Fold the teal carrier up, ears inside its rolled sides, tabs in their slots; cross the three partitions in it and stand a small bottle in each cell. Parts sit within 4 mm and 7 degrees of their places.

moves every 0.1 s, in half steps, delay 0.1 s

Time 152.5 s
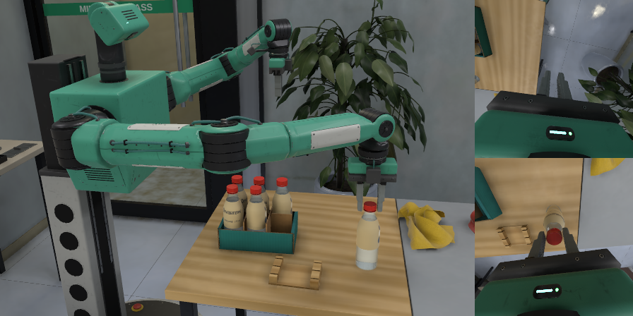C520 R578634521500600499599500484030e491578486 L533593658500600500521500598015e487577729

R498494500
R494472501500500500494
R485448505
R457438518
R430440529
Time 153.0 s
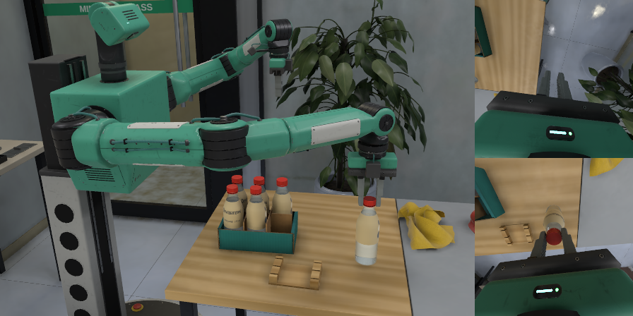C520 R576627522500600499599500484030e489574483 L533593658500600500521500598015e487577729

R415444536502502500500
R410450539e472470460
R406454542e473470466
R406452542e476474472
R405452544e480474479
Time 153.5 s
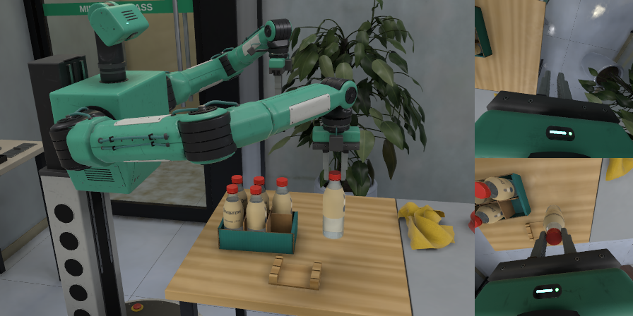C520 R552614533500600499599499483030e481565471 L533593658500600500521500598015e487577729

R406458542e480476481
R408472542e483480485
R416486538502500502500e488488488
R432496529
R453500519
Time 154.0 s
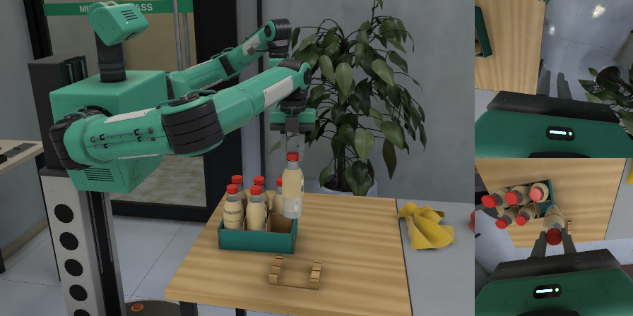C520 R530607543500600500599500483030e477561467 L533593658500600500521500598015e487577729

R476500511
R491498504
hold
hold
hold
R498504498
